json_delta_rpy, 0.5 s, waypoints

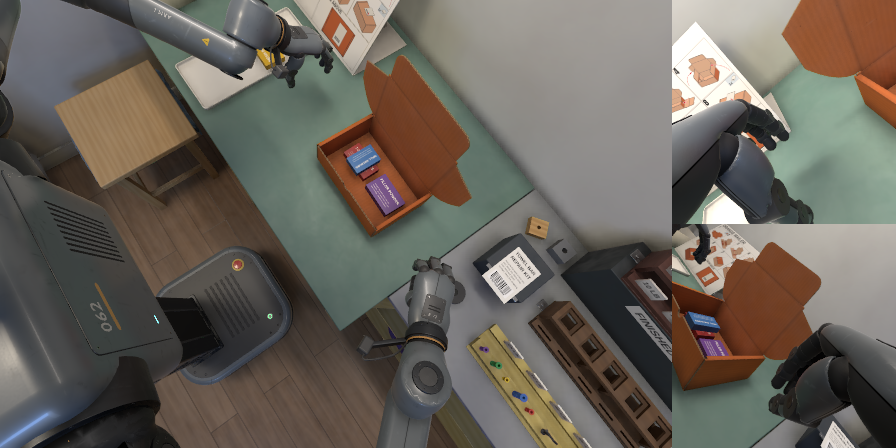R 511 -245 945, 34 23 -91, 74 53 41, 7, tips 16 35 124, 24 58 125, 6 58 125, -14 59 121. L 591 268 906, 0 0 -100, -100 2 0, 75, tips 17 -1 123, 28 -93 124, 6 -93 125, -17 -93 121. Base. Camera 317 -180 1595, 18 16 -97, 82 -56 6

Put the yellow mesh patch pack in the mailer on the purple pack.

{"right": {"position": {"x": 0.3, "y": 0.0, "z": -0.3}, "rotation": {"roll": -0.1, "pitch": 0.0, "yaw": 0.0}, "thumb": {"thumb_x": 0.2, "thumb_y": -0.4, "thumb_z": 0.4}, "index": {"index_x": -0.2, "index_y": -0.4, "index_z": -0.6}, "middle": {"middle_x": 0.0, "middle_y": 0.1, "middle_z": 0.0}, "ring": {"ring_x": 0.0, "ring_y": 0.5, "ring_z": 0.0}}, "left": {"position": {"x": -5.6, "y": 196.5, "z": -51.6}, "rotation": {"roll": 0.3, "pitch": 0.4, "yaw": -0.5}, "thumb": {"thumb_x": -0.3, "thumb_y": 0.0, "thumb_z": -0.1}, "index": {"index_x": 0.3, "index_y": -0.4, "index_z": 0.0}, "middle": {"middle_x": 0.0, "middle_y": 0.2, "middle_z": 0.0}, "ring": {"ring_x": -0.2, "ring_y": 0.2, "ring_z": 0.0}}, "base": {"forward": -0.1, "left": 0.0, "turn_left": 0.0}}
